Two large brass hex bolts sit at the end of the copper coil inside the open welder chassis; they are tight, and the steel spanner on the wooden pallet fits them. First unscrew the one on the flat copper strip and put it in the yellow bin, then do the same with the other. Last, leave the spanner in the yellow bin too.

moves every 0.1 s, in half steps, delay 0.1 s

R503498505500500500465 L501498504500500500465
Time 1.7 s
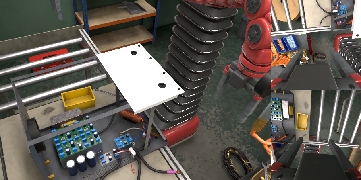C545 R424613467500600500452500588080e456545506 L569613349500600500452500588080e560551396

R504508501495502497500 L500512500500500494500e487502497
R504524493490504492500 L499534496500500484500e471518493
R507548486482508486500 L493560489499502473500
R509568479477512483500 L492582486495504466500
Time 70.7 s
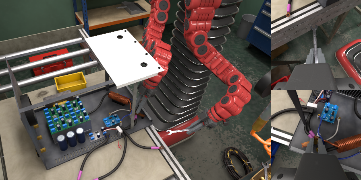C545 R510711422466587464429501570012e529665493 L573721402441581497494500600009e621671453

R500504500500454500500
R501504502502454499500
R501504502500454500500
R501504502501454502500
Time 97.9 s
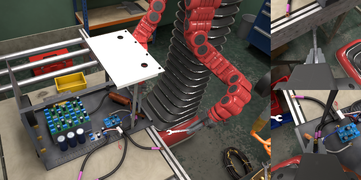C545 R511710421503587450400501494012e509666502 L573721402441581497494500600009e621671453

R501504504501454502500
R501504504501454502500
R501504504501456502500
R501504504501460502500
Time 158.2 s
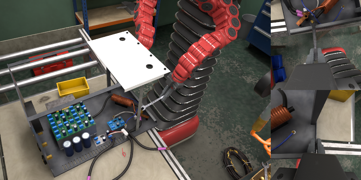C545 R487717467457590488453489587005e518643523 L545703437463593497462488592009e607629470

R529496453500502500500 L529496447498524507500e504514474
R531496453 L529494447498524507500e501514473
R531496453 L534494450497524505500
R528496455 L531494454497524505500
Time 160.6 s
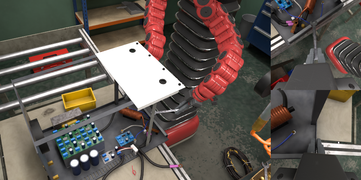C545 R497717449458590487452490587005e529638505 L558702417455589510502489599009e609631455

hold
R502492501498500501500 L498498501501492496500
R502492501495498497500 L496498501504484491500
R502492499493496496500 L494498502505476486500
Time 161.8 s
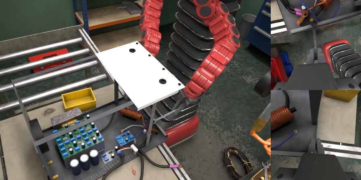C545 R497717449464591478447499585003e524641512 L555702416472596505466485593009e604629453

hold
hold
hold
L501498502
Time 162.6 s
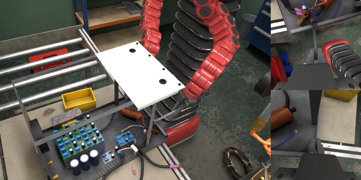C545 R497717449464591478447499585003e524640512 L555703416472596505466485593009e603630453

L491506496497500503500
L489512497493500506500
L488516495492500510500
L494512500
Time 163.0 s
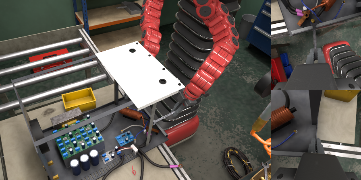C545 R497717449464590478447500585003e524640512 L554705415469595503466486593009e603630453

hold
L503498505
hold
hold
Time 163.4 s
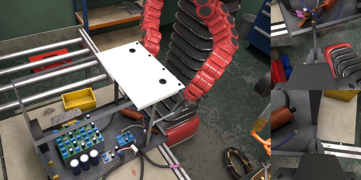C545 R497717449464591478447499585003e524640512 L554706415467594501466487593009e604632455

L501496498500498500500
L506496492500494500500
L507496486500492500500
L508496483498490501500
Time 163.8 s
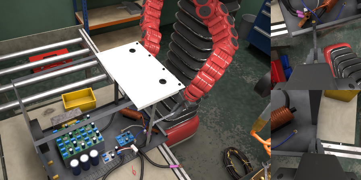C545 R497717449464591478447500585003e524640512 L554706414466594502465486593009e603632454

L507496486
R500494506
hold
hold
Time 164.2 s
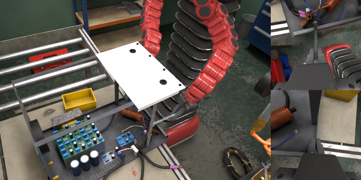C545 R497717448464591478447500585003e525640512 L554706412466594502464485592010e603632453

R511498495 L479500555497472497500
R524502481 L454504614497450497500
R537506467 L430510664498436499500
R501498502500500500500 L499498502500500500500e499500498
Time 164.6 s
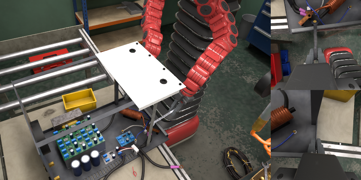C545 R496717450461590483449494586005e526640510 L552706420471595491447492585014e604632461

R514498482495498495500 L512494458501518502500
R525498469492498494500
hold
hold
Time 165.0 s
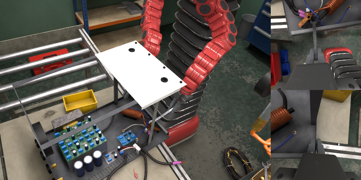C545 R496717449462590481448496585004e526640509 L552707419471595493450491586009e604632462

L503492505498498501500
hold
R495498514
R499498511
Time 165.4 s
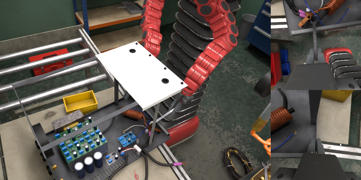C545 R496717449462590480447497585004e525640510 L552706418470595492450491586009e604632462

R502498501
L501500498
L502496499
R502498501 L503490503
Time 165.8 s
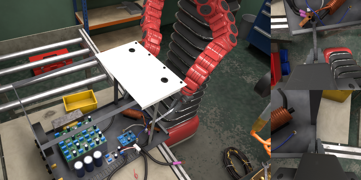C545 R496717449462590480448496585004e525640510 L553706419470595492450491586009e604632462

L506484509498502501500
L511480511499508502500
L513480511497518505500
L514484507498528507500
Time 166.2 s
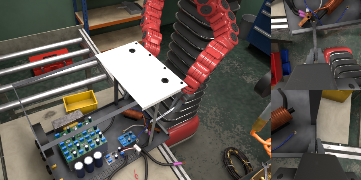C545 R496717449462590480447497585004e525640510 L554704420470595492452492587009e606631463

L513490503496534509500
L515492502496538509500
L518492504494538510500
L516492506494538510500
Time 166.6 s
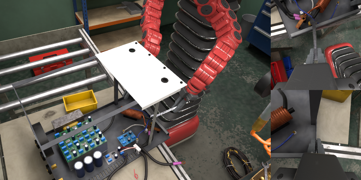C545 R496717449462590480448497585004e525640510 L556702420463593498472491596009e609629462

L514492507494538508500
L514494505496534507500
L511494501497528505500
hold
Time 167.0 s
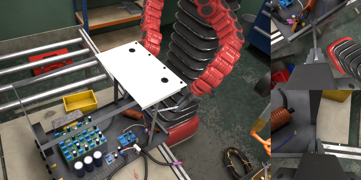C545 R496717449462590480448496585004e525640510 L559702420459591504494493600009e611629461

L502496501499508502500
hold
hold
L501496504
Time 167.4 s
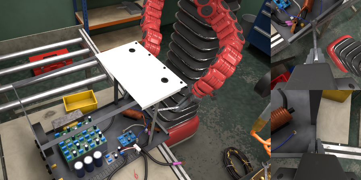C545 R496717449462590480448496585004e525640510 L559702420458591506500494600009e611629459

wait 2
L499498502501492496500
L497498503504484493500
L492498502507476488500
L492498502509470485500
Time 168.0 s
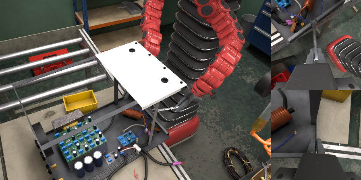C545 R496717449462590480448496585004e525640510 L559702420460591505495493600009e611629460

L492500502508468483500
L494500502508468483500
L494500502509468485500
L492498502509468485500
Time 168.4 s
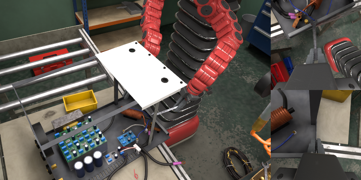C545 R496717449462590480448496585004e525640510 L557702420468595503476489596009e608628458

L493498504507472486500
L492498502505476488500
L494502500504486493500
L493504496
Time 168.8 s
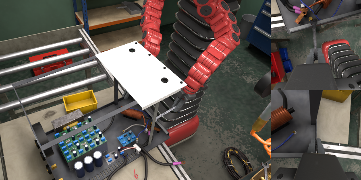C545 R496717449462590480448496585004e525640510 L556702421476597502458488590009e604629457

L493506496500498500500
L493508496497500503500
L493514498494500508500
L496512501490500511500
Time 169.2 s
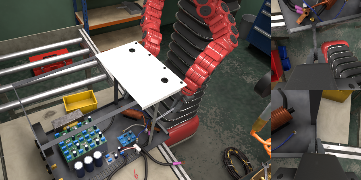C545 R496717449462590480448496585004e525640510 L554704419477597502455488589009e602630455

L499508502
L499504504497498503500
L493500514498486501500
L488496524500474500505
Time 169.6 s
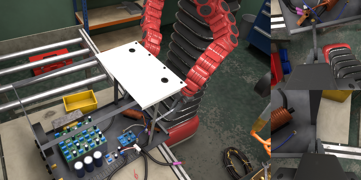C545 R496717449462590480448496585004e525640510 L554706419473596498455489589009e604631458

L490496523500476500500
L495498514502486501500
L498496507
L499496504499498502500
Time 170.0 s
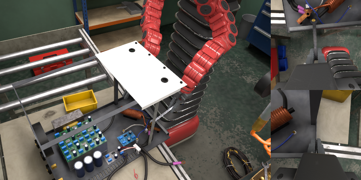C545 R496717450462590481448496585004e525640511 L552706422474596494445490583009e603632462

L497496503494498508500e513494511
L496496501490498515500
L494496500489498520500
L494496500487498520500
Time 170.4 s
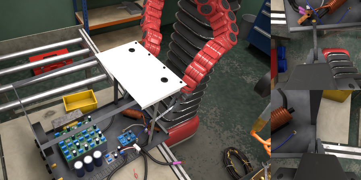C545 R496717450462590481448496585004e525640510 L552706422470595492444490582010e605631464

hold
L496496501
L497496503499498502500
hold
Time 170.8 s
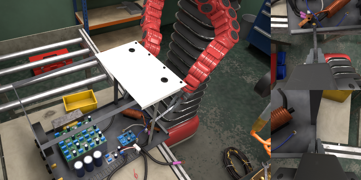C545 R496717450462590481448496585004e525640510 L551706422462592486444490583010e608632468

hold
L499498502501500502490
hold
hold
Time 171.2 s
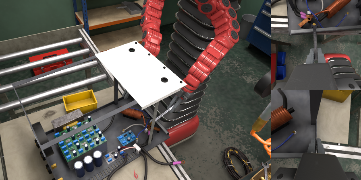C545 R496717450462590481448496585004e525640510 L551706422462592486444489582009e608632469

L499498502498498501500
L498498501498500501500
L504498493498512501500
L508498483500524500500
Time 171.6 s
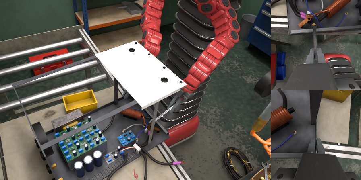C545 R496717450462590481448496585004e525640510 L551706421462591486445489583009e608632468

L508498483500522500500
hold
hold
hold
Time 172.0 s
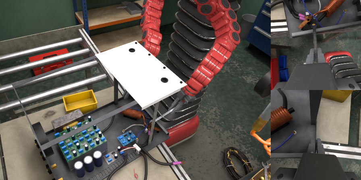C545 R496717449462590480448496585004e525640510 L552706419460591491454489588009e608631464

hold
R501498504500500500500 L503496497
R503498503498496499500 L508496490502498499500
R503498503497494497500 L510496485
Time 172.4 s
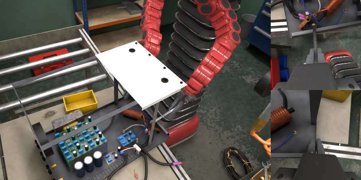C545 R496717449462590480447497585004e525640511 L553706419461591491454489588009e609631464

R503498503497496497500 L514496482499494498500
R501498504499498498500
hold
L509496496498494499500
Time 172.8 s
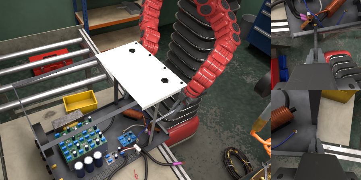C545 R496717449465590476443500582003e523641513 L553706417460591493454487588010e608631462

hold
hold
hold
R506500500 L490500532497482497500
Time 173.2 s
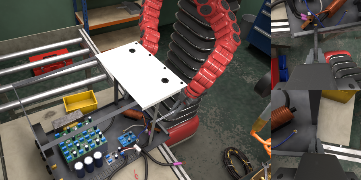C545 R496717449465590476443500582003e523641513 L553706416460592493454487588010e608631462

R513502494 L470504566497468497500
R518504489 L452506591498460499500
R523506486 L440506603501462504500
R535506470 L427504616506462507500
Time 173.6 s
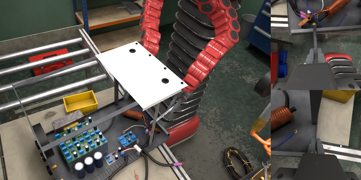C545 R496717449463590478444497583003e524640512 L551706423465592483441492580010e608632470

R499498502500500500500 L508496490500508500500
hold
R490498517
hold
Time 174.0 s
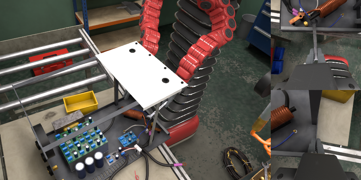C545 R496717449464590477443499582003e524641512 L548707427466592481436493577009e607632473

hold
R498498501
L498500501
R499498502
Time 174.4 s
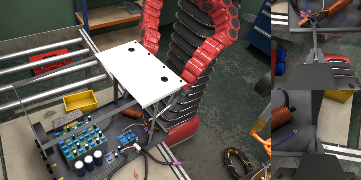C545 R495717451463590478443497582003e524641513 L550706425465592482438492578009e608631472

L502498501500498500500
R498498501
hold
hold
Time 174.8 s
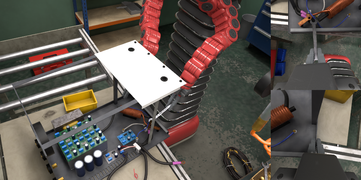C545 R495717451463590479443496582003e524641513 L550706425466592482438492578009e608631471

L501496504
L503492505498502501500
L505488505
L510484506500510500500e506494507
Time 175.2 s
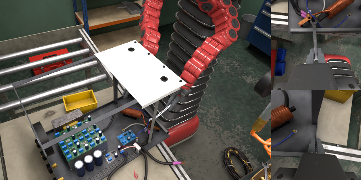C545 R495717451463591479443496582003e524641513 L550706425466592482438492578009e608631472

L514482505501522502500e505500503
L516484500499532502500e509498494
L518486497499540502500e513492480
L519488495499544502500e510496475
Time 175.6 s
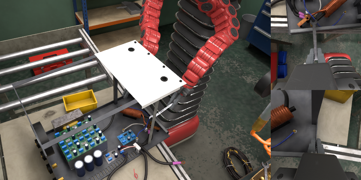C545 R495717451463591479443496582003e524641513 L552704425463592485447492584009e609630472

L519488493499546502500e504504474
L519488493499546502500e501506471
L519490495499546502500
L519490493499542502500
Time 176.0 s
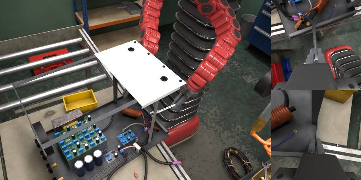C545 R495717451463591479443496582003e523641513 L555702424459591496472492596009e610631468

L518490497501538502500
L512492499500528500500
hold
hold
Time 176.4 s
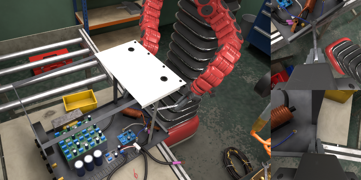C545 R495717451463591479443496582003e523641513 L558701423458590506495491600009e611630462

hold
hold
hold
L500498492502494493500
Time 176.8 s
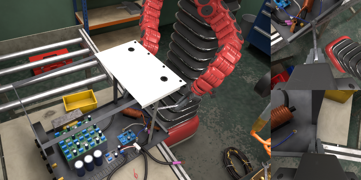C545 R495717451463591479443496582003e523641513 L559701423458591507497492600009e611630461

L498500484505490486500
L495500474508484477500
L495502472510480475500
L497500474510480475500
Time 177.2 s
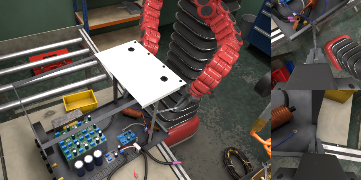C545 R495717451463591479443496582003e523641513 L558702418468594508488488599009e606629455

L496500478508484477500
L491500482504490484500
L489504490502496493500
L489506497
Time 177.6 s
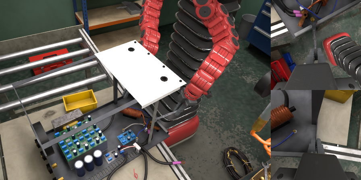C545 R495717451463591479443496582003e523641513 L557702415477597509479486597009e601629449

L494508500499500502500
L496514499496500507500
L496516501494500510500
L498510501
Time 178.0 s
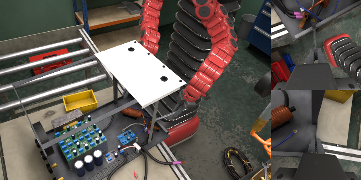C545 R495717451463591479443496582003e523641513 L556704414475596509480486597009e600630449

L500502500497500505500
L501498502499500502500
hold
L501498502
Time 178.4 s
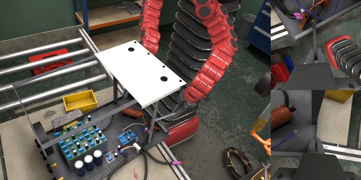C545 R495717451463591479443496582003e523641513 L555706414472596507480487597009e601631450

hold
hold
L497496513500486500500
L495496526500472500500
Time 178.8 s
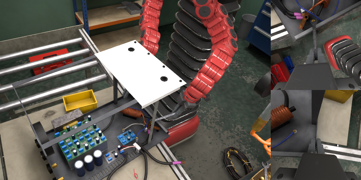C545 R495717451463591479443496582003e523641513 L555706414472596507480487597009e601631451

L493498535500462500500
L489498536501460502500
L484498535501460504500
L484498533501460502500
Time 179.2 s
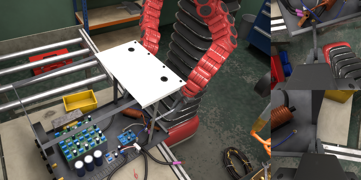C545 R495717451463591479443496582003e523641513 L554706420471596499458488590009e603632458

L482498532502462501500
L482498534502460501500
L480496532502462501500
L477496531502462499500
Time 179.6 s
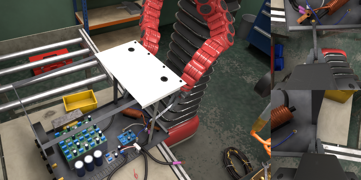C545 R495717451463591479443496582003e523641513 L551705425472596492437488577009e603634467

L475498529501462502500
L476498527501462502500
L484498517501474502500
L492498510502488501500
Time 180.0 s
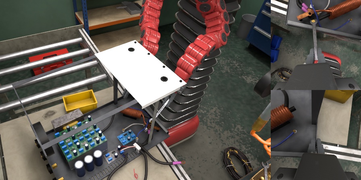C545 R495717451463591479443496582003e523641513 L546705430474596486421488560009e599637475

hold
hold
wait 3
L499498504
hold
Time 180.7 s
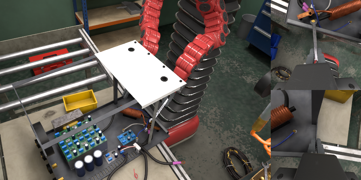C545 R495717451463591479443496582003e523641513 L546705430474596486419487558009e598638476

hold
hold
hold
L507486502507506496500e500490477
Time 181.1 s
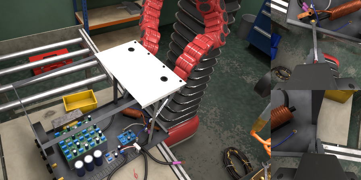C545 R495717451463591479443496582003e523641513 L546705430474596486419487558009e597638476

L513476501513514494500e502484460
L523474494511526495500e512478453
L530482488505536497500
L532492479502542499500
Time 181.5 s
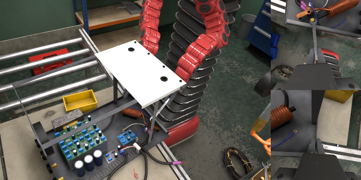C545 R495717451463591479443496582003e523641513 L548702430476597494425485565009e598636471

L533498475500544500500
L528500466500544500500
L523498463498544499500
L521498463498544499500
